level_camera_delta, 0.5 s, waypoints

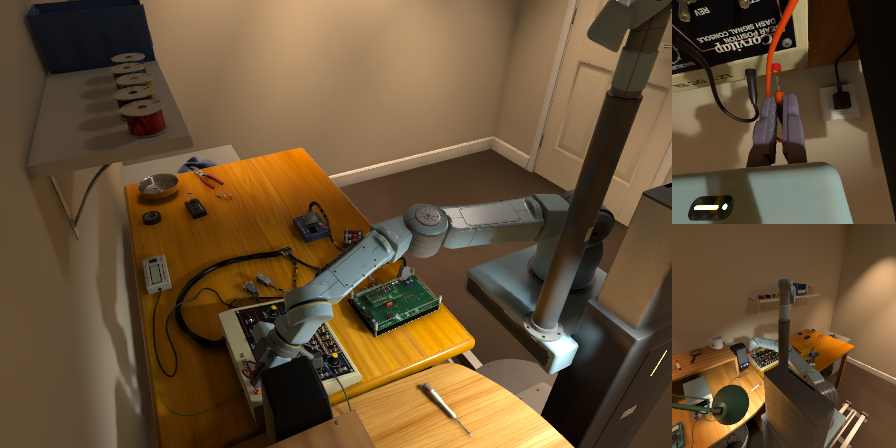R -176 778 556, -56 78 -27, 44 1 -90, 7. Camera 896, -1 58 81, 100 2 0

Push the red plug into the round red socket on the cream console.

R499512499500500499493
